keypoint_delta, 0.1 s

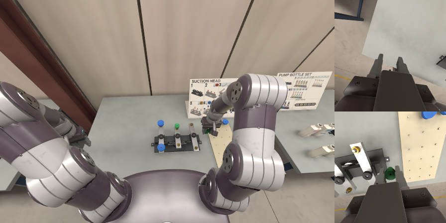R 239 647 368, 1 100 0, 100 -1 4, 28. L -430 594 259, 0 100 -1, 94 0 34, 40. Base. Camera 784, 0 78 63, 100 0 0

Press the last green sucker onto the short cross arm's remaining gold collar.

R455487482507499499487500498 L500500500500500500500500500 B500500500
